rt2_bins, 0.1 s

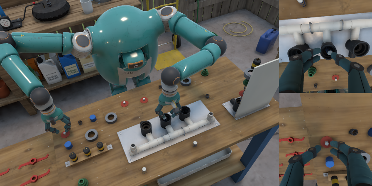R 330 -455 896, 1 0 -100, 0 100 0, 24, tips 0 -21 145, 12 20 147, -12 20 147. L 489 24 935, -1 -2 -100, -12 -99 2, 27, tips 0 23 145, 12 -20 146, -12 -22 147. Base. Camera 1012 -249 1725, -65 19 -73, 37 93 -9

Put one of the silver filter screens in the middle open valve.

0 128 128 128 128 128 128 206 128 128 128 128 128 128 128 128 128 128 129 128 128 128 128 206 128 127 128 128 128 128 128 129 128 128 128 128
